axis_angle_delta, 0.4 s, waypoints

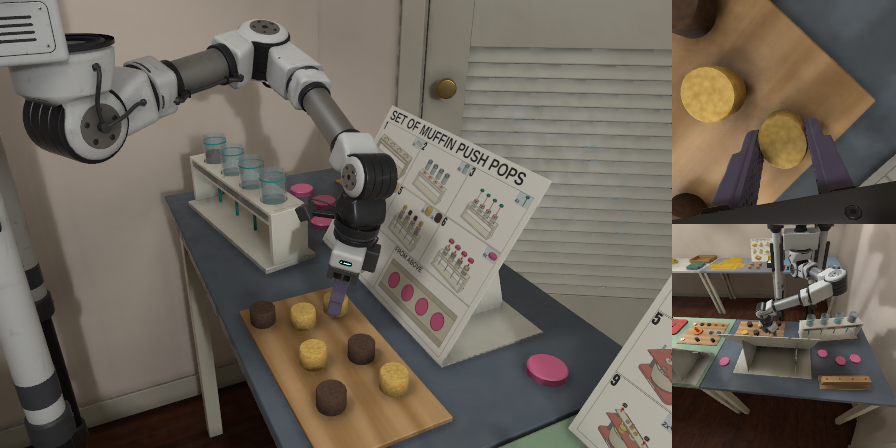R 554 -176 29, -17 13 -98, 63 78 -1, 34. Base. Camera 187 -840 550, 43 78 -45, 88 -48 0

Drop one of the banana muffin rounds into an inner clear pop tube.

position: 0.0 0.6 4.3; rotation: 0.65 -0.75 -0.09 0.4; gripper: 3.1
base: 0.0 0.0 0.0
